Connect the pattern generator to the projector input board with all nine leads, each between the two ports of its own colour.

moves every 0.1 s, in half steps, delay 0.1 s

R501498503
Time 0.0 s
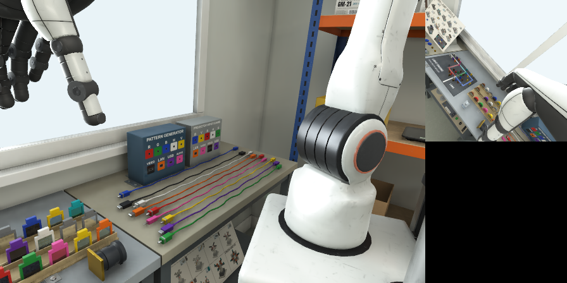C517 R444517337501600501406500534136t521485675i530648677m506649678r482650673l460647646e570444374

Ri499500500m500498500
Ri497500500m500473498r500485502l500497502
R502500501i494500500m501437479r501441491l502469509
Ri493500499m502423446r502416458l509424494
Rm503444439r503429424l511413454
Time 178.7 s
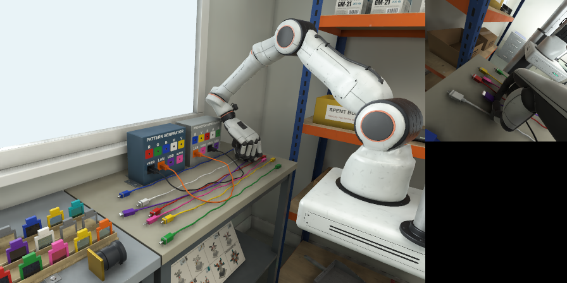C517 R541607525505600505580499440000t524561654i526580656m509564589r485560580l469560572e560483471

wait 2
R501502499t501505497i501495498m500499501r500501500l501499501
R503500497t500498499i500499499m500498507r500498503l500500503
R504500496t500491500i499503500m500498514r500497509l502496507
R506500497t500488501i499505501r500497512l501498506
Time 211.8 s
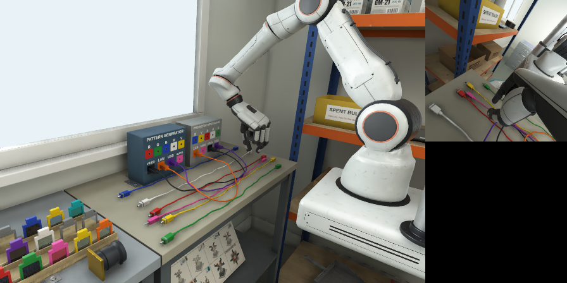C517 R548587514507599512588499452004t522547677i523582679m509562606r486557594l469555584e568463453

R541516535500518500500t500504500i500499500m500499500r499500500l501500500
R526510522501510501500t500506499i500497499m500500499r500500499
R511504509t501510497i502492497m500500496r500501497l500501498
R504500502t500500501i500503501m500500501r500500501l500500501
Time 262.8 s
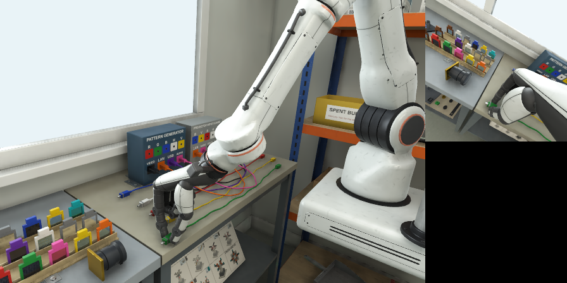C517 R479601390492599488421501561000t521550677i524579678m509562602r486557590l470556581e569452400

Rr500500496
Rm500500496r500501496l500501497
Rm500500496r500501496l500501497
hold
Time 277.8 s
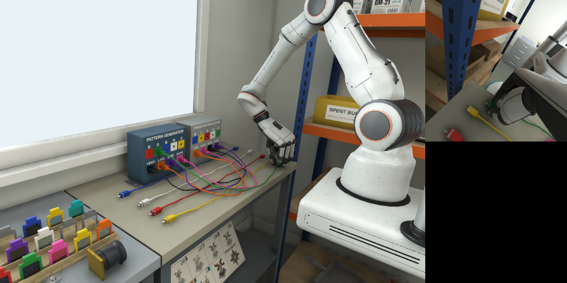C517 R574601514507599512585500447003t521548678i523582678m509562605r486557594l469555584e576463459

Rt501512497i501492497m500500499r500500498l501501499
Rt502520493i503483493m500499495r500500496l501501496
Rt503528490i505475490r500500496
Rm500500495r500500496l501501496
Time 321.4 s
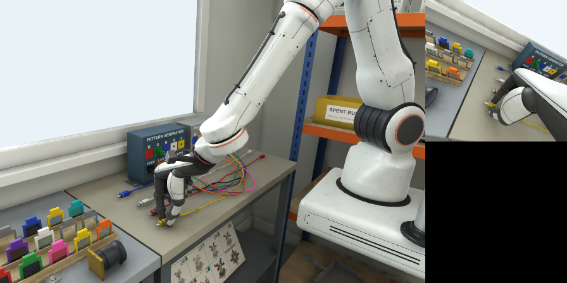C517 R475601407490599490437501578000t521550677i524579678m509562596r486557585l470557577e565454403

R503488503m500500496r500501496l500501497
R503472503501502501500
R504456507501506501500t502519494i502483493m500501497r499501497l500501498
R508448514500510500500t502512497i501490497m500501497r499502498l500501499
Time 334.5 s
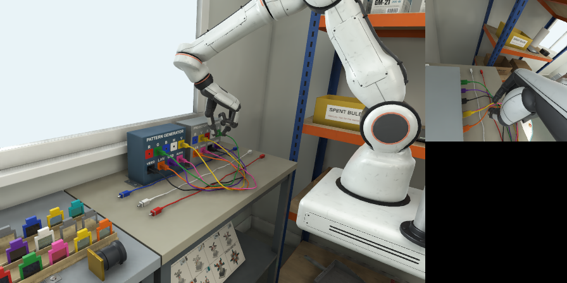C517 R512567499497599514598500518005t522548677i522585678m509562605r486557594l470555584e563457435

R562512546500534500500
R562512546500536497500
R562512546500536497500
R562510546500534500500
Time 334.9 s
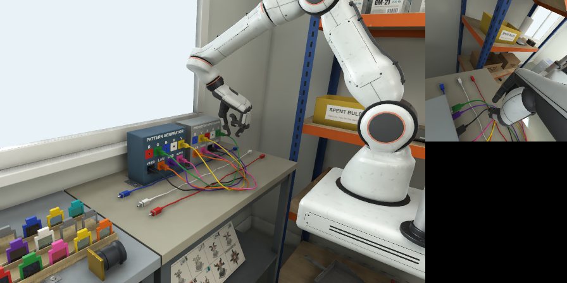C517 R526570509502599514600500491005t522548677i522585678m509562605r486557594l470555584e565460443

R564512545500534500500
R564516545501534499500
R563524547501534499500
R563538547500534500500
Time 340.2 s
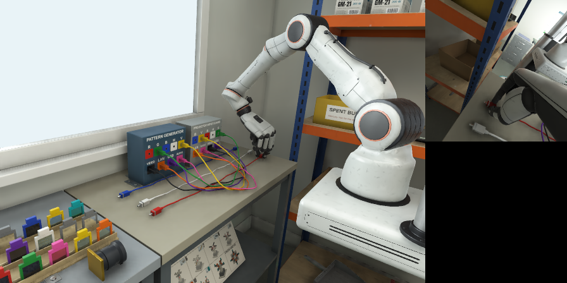C517 R560601538508599512580500440000t521551677i523580678m509562596r486557586l470557577e569479473

R502472496m500500496r499501496l500501497
R496454493500496500500t502519494i503482494m500500496
R492448488500488500500t502512497i502489497m500501496r499502498l500501498
R485452481501480499500t502513496i502488496l500501499
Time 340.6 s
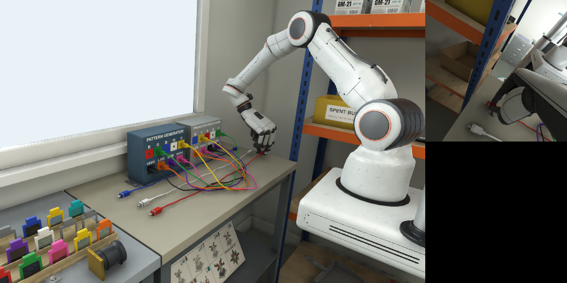C517 R560596537508599512581500441000t521551677i523580678m509562592r486558581l469558573e570476471

R477460475501472499500t502516495i502485494m500502498r500502499
R473462471499466499500t502518494i503482493r500502499
R471462469499464499500t503521493i504480492
R473462468501464499500t503523492i504478492
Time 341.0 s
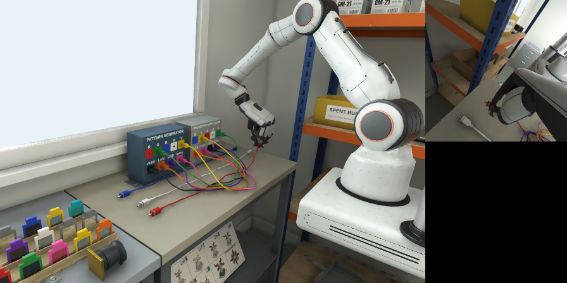C517 R555586533506599513591500459000t521551677i523580678m509564588r486560580l469559572e570468462

R473462468501462499500t503526491i504476490
R471462469500462500500
R470464468500464500500
R470470468500464500500
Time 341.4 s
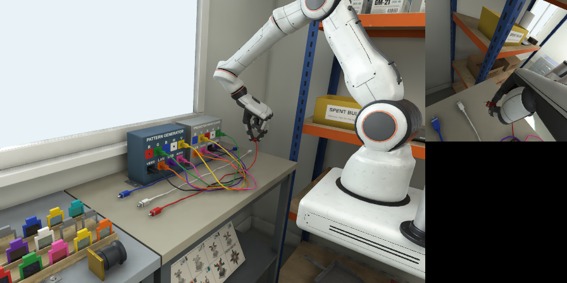C517 R548578526502599515599500487000t521552677i523580678m509565588r486561579l469559572e572460450

R470474468500464500500
R470478468500464500500
R470482468501464501500
R469488466501464501500
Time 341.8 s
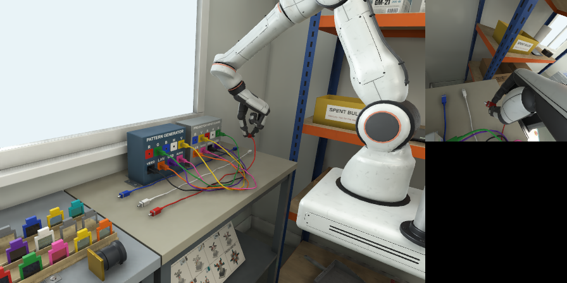C517 R541572520498599515599500515000t521552677i523580678m509565588r486561579l469559572e575454440

R467492465500464500500
R467498465500464500500
R466502466501462501500
R466504466501462501500
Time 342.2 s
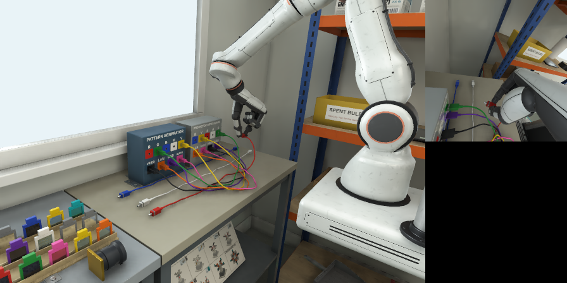C517 R533571512493599515591500542000t520552677i523580678m509565588r486561579l469559572e578450433

R464504468500464500500
R453508479500466500500
R442512494500468503500
R439516513500478503500t505525491
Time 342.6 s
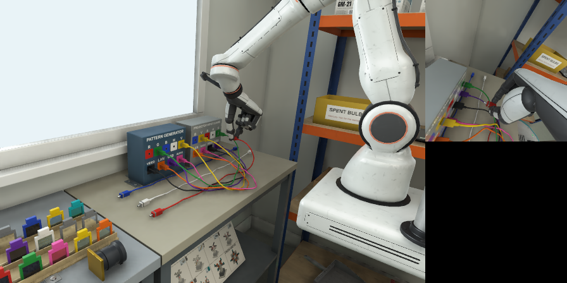C517 R524572506490599513575499566000t520552677i523580678m509565588r486561579l469559572e580449428

R442514529500490500500
R457512530500496500500t504522492i503479491
R474506522t504524492i504477491
R490500512t504525491i504476490
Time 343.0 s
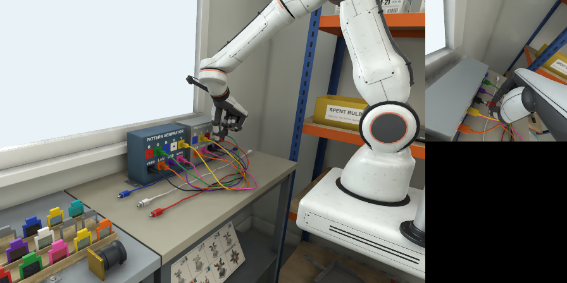C517 R511576510489599511567499574000t521551677i523580678m509565588r486561579l469559572e572452432

Rt503518494i502482493
Rt503516495i501484494
Rt503511497i501489497
hold
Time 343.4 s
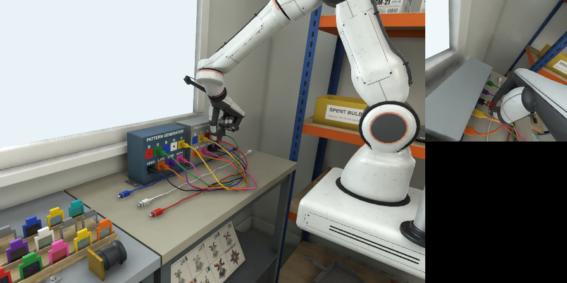C517 R510576511488599511567500574000t521551677i523581678m509564588r486561579l469559572e571453433

Ri501488496
Rt502511497
hold
hold
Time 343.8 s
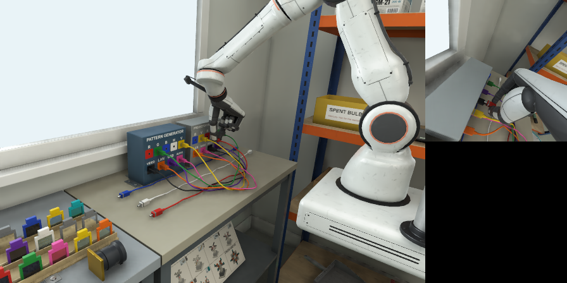C517 R510576512488599511567500574001t522551677i523581678m509564588r486561579l469559572e571453433

R496498507
R488498511
R487496512
R490496510
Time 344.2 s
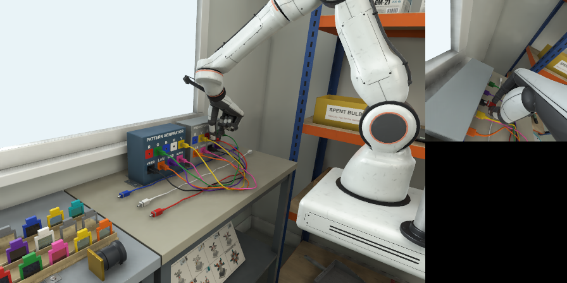C517 R508576513488599511568500574001t522551677i523581678m509564588r486561579l469559572e570454434

R491498508
R494498505
R494498505
R496498504t501512496m500500501
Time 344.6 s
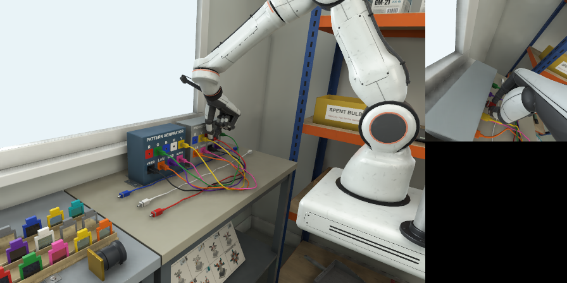C517 R506576515488599511567500574001t522551677i523581678m509564588r486561579l469559572e568455435

R497498503
Rt502513496i502487496
Rt503515495i503484494
Rt503518494i503482493
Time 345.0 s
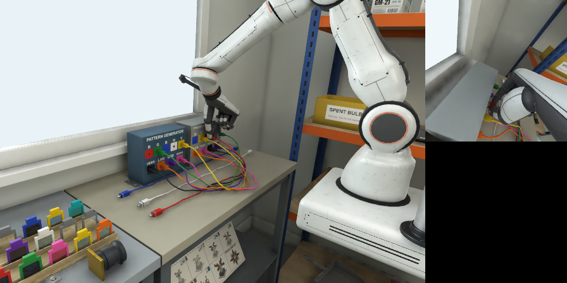C517 R505576515488599511568500574000t521551677i523581678m509564589r486561579l469559572e567456435

Rt503520493i503479492
Rt503523492i504477491
Rt504525491i505475490
R500498500500504503500
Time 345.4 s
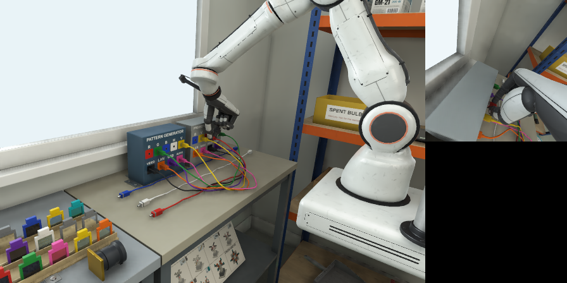C517 R505576515488599511568500574000t521552676i523581678m509564589r486561579l469559572e567456435

R499498501501508504500
R496498504503506503500
R493498504501504501500
hold
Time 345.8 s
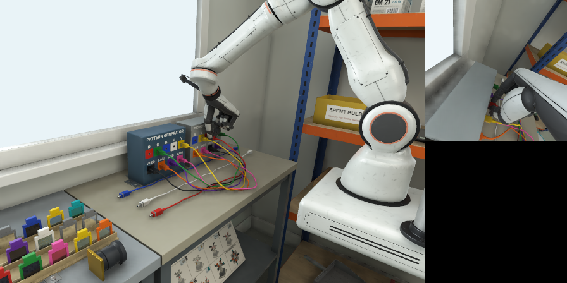C517 R505576516488598513571500570000t520553676i526581678m509564589r486561579l469559572e567456436

R494496503
Rt506523492
hold
Rt505517494i501480492
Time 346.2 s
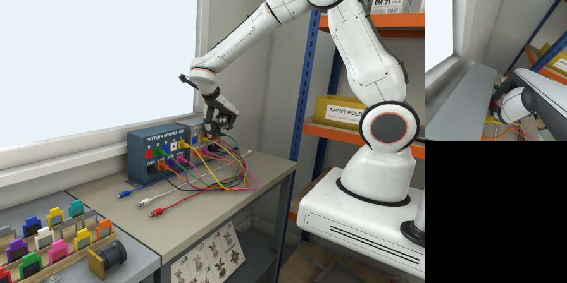C517 R505576516488598513572500570000t520553676i526581678m509564589r486561579l469559572e566456436

R496498498t502506499i500493498
R497498497t500499500i500501500
Rt500499500i501501500
R501498499t500498500i501501500
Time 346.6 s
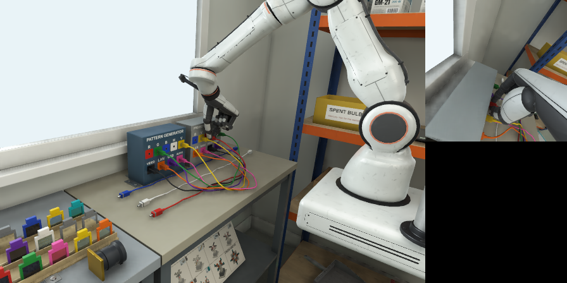C517 R504576516487598513571500570001t520551676i525583679m509564589r486561579l469559572e566456436

R507500493499500499500t500498500i500501500
R516504488497500497500t500497500i500503500
R520506487496500496500t500496499i500503499
R519506488
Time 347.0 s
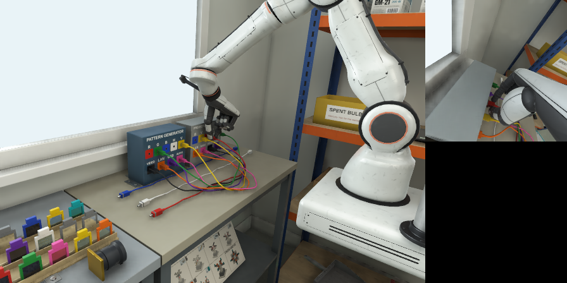C517 R506577514489599512571500570004t520550676i526585679m509564589r486561579l469559572e567456436

R512502492499500499500t500498500i499501500m500499502r500499502l500499502
Rt501499501i498500500m500499508
Ri497500500m500499508r500497508l501497507
Rm499500509r500498505l501499504
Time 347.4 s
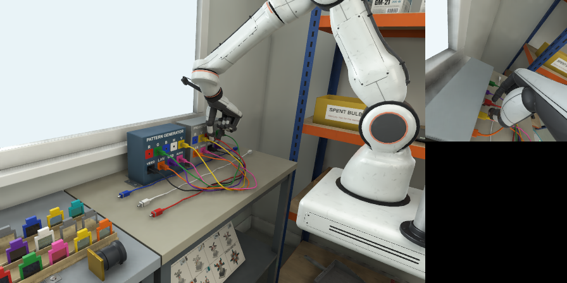C517 R508577513490599511571500570008t520546676i524587678m509563594r486560582l468558574e567455435

Rt501502500i498498500m499499510r500498511l501498510
Rt501505500i499495500l501499507
hold
Rt500504500i500494500
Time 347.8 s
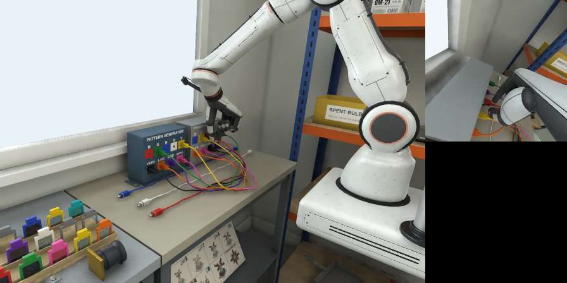C517 R508578513490599510571500570002t521549676i522584678m509562605r486557593l470555584e567455435

Rt500504500i501495500
Ri501495500
Rt500504500i501494500
Rt500499500i500498499
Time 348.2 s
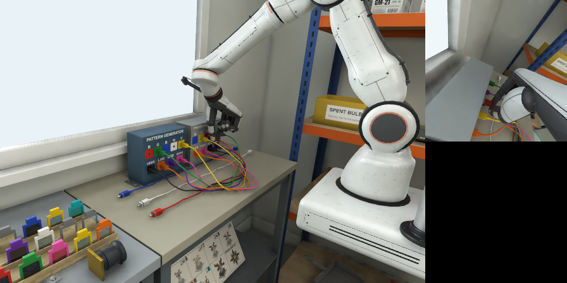C517 R508578513490599510571500570000t521553677i523579679m508562606r486557594l470556585e567455435

Rt501508498i501491497m500500498r500500499l500500498
Rt502516495i503484494m500499495r500500496l501500496
Rt502521494i503480493
Rt502520493m501500495r500500496l501501496
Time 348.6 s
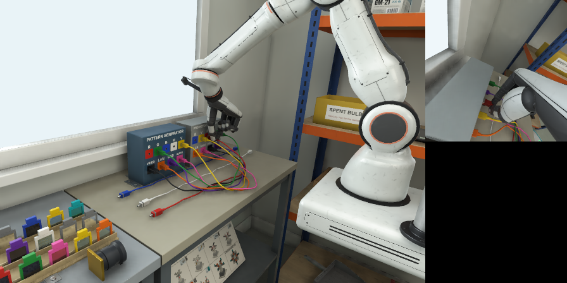C517 R508578513490599510571500570000t521554677i523576678m508562602r486557591l470556582e567455435

Rm501500495r500500496l501501496
Ri504480492r500500496
Rt501513496i502487495m500500496r500501496l500501497
Rt501512496i502488496m500500496r500501496l500501497
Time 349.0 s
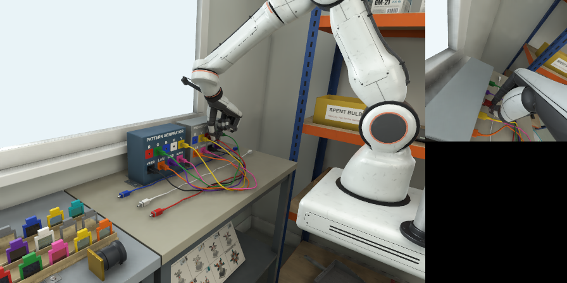C517 R508578513490599510571500570000t521555677i524576678m509562597r486557586l470557578e567455435

R499496501500504500500t501513496i502486495m500500496r500501496l500501497
R496496504500506500500t501512496i502487496m500500496r499501496l500501497
R494494505500506500500t502513496i503486495m500501496
R494494505500506500500t503516495i503483494r499502498l500501498
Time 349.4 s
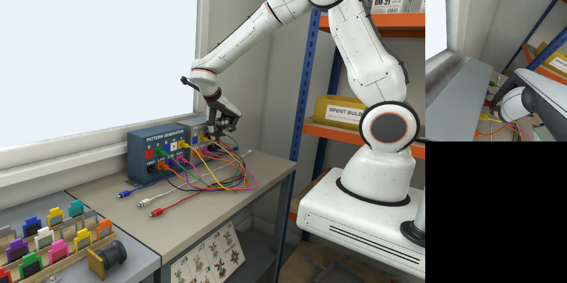C517 R508577513491599511574500568000t520555676i523577679m509562592r486558582l469558574e567456436

R493494507500506500500t504518494i504480493m500502498l500501499
R491496508501506501500t504521493i503478491r500502499
R490498510501506501500t505523492i504475490r500502499
R490498507501506501500t506525491i505473489
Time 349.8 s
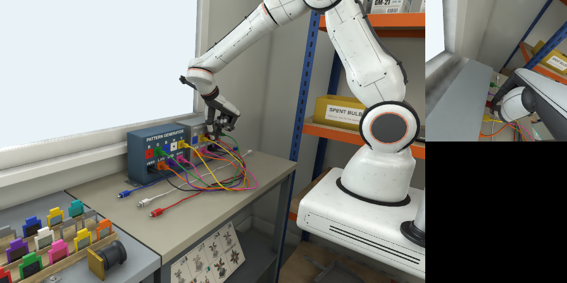C517 R507577514492599511577499564000t518556676i523576679m509564589r486560580l469559573e565457437

R490496507501506501500t506525491
R490496510501504501500
hold
R491498508500500503500
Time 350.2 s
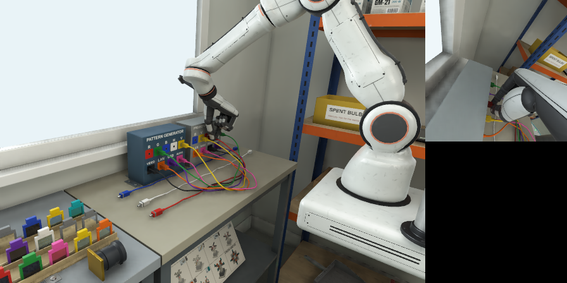C517 R506577514492599511580499561000t517557676i523577679m509564589r486561580l469559572e563459438

hold
hold
R496498504
R500498500t507516494i504480492m500500503r500499502l501499502
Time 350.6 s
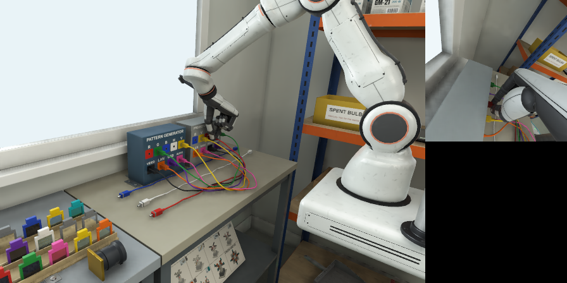C517 R506577514492599511580500560000t517557676i523577679m509564589r486561580l469559572e563459438

Rt505502498i501496497m500499506r500495505l501498503
R500496500t504492500i499507499m500496511r500497512l501497510
R506486497t505491501i499508499m499498512r500498510
R513470491t505491502i499508500r500500507
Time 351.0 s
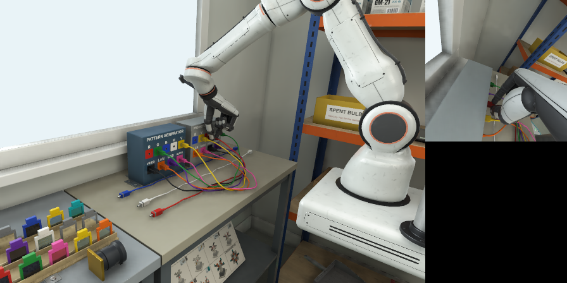C517 R506576514492599511580500561000t519553675i523580678m509561598r486557588l469556579e564458438

R519454477500496500500i499505500m499501505r500500503l500500503
R520448462500490500500t500499500i500501500r500500502
R504464452500480500500t499501500m500500501l501499502
R486484444500470500500
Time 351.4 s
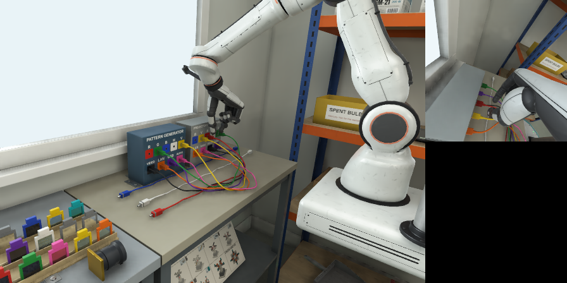C517 R509567508490599511576500565006t522547677i522585678m509562605r486557593l469556584e571453432

R477496440501464499500
R477498440500462500500
R477500443500464500500
R477502443499464501500
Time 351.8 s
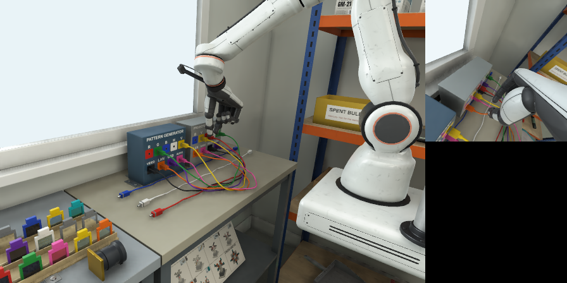C517 R504566495488599509555499583005t521547677i523585678m509562605r486557594l470555585e578449425

R477504443497464500500
R476504445497464500500
R476504445499464501500
R476506445499464501500
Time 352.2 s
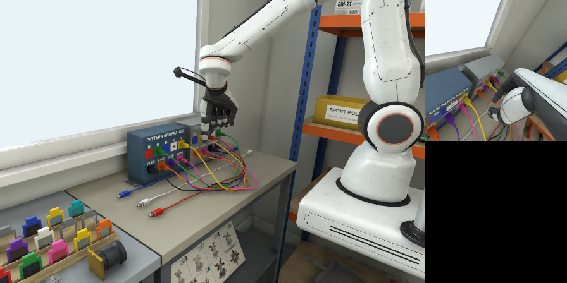C517 R498567482487599504530500595005t521547677i523585678m509562605r486557594l470555585e583447420

R476506445499464501500
R476508445499462501500
R476508445499462501500
R475506444499464501500
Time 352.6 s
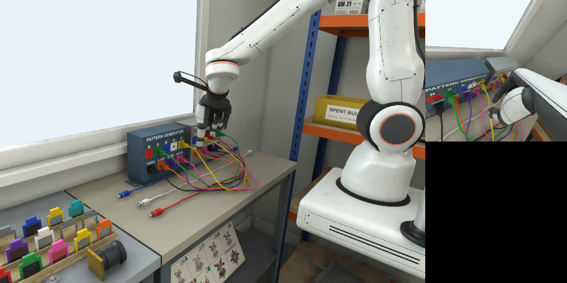C517 R492569469486599500502500600005t521547677i523585678m509562605r486557594l470555585e587445417

R474506445499464501500
R475508447499464501500
R475508447499464501500
R476506445499462501500
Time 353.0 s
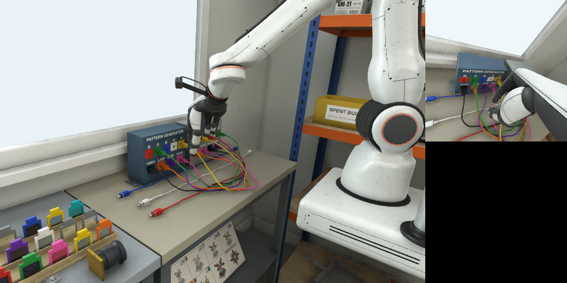C517 R487571457487599497474500597005t521547677i523585678m509562605r486557594l470555585e589445415

R476506445499462501500
R475508447499464501500
R474514445499464501500
R472522444499464501500
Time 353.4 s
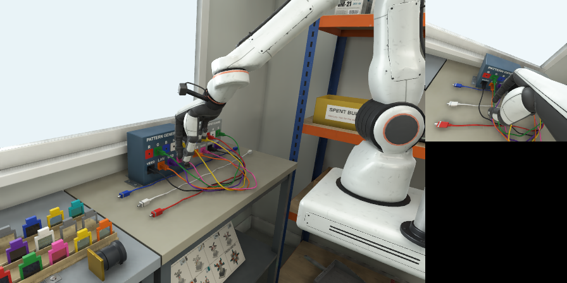C517 R481574444489599493448500585005t521547677i523585678m509562605r486557594l470555585e590445414

R472534441499464501500
R471544440499464501500
R473550448499470501500
R479550457497478503500
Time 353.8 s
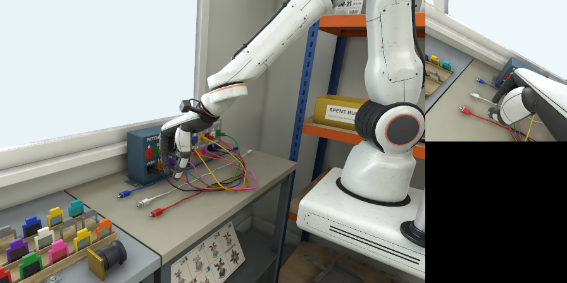C517 R475582431491599490427500568005t521547677i523585678m509562605r486557594l470555585e584446413

R487540471497486503500
R492528483499492501500
R496512493499496501500
hold
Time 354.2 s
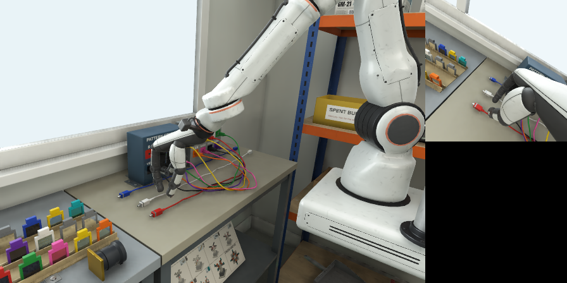C517 R472591424492599488420501560005t521547677i523585678m509562605r486557594l470555585e574449413

hold
hold
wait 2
R503498503
hold
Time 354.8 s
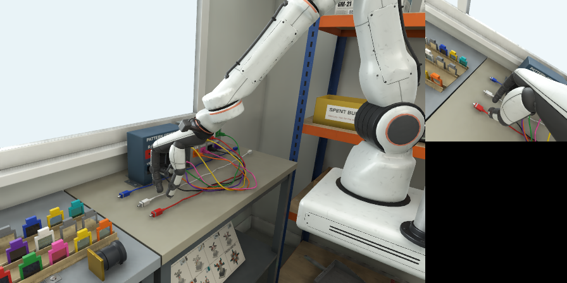C517 R472590425492599488420501560005t521547677i523585678m509562605r486557594l470555585e575449413

hold
R501498501
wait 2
R497504491500504500500t500497500i499503501
R492510480500508500500
R487518468500512500500i499503500
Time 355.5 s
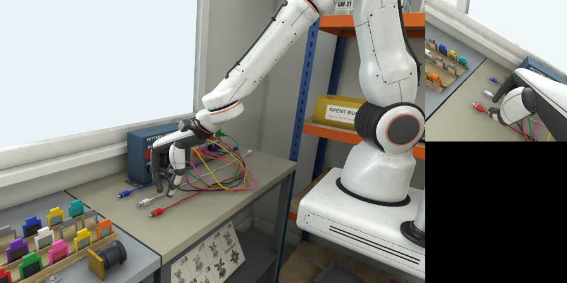C517 R471591424492599488421501561005t521547677i522585678m509562605r486557594l470555585e574449413

R486524464500514500500
R490530474500510500500
R495532488
R501524499
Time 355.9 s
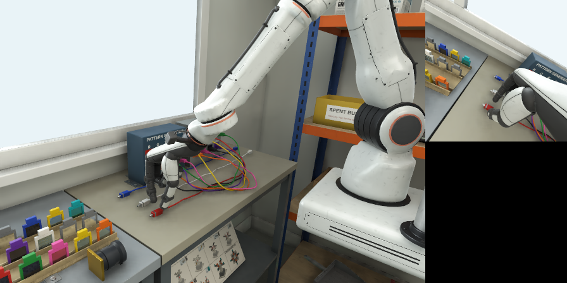C517 R468596418491599489427501568009t521545677i522587678m509562606r486557594l470555585e567452410

R503516500
R503510500
R503510500
hold
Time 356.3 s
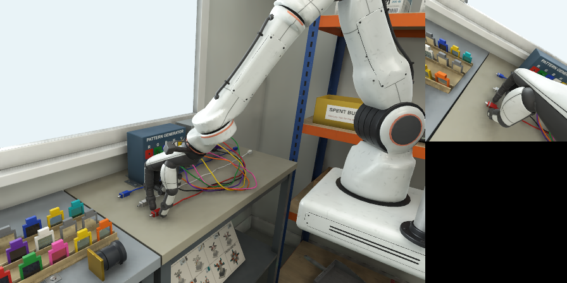C517 R468601417491599489427501568009t521545677i522587678m509562606r486557594l470555585e563454409

Ri500501500
hold
Rm499500500
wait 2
Rt500506500i501497501
hold
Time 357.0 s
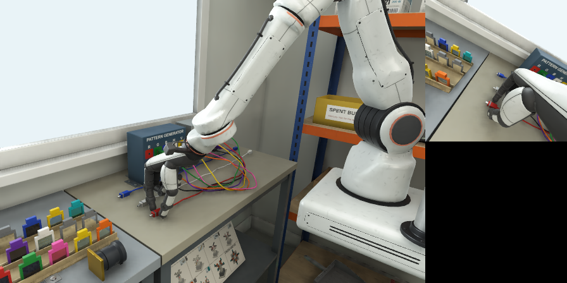C517 R468601417491599489427501568009t521545677i522587678m508562606r486557594l470555585e563454409

Ri501496500
Rt500508499i501494500
Rt500508499i501494500
Ri500495500
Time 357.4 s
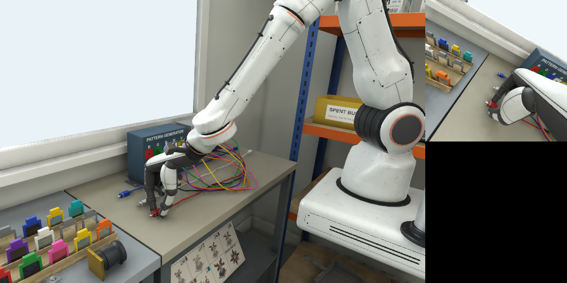C517 R468601417491599489427501568003t521548677i524583678m508562606r486557594l470555585e563454409

Rt500507498i500495498m500500499l500500499
Rt501516494i501486494m501500496r500500496l500501497
Rt502525491i503478491m501500495l501500496
Rt503527490i504476490m501500495r500500496l501501496
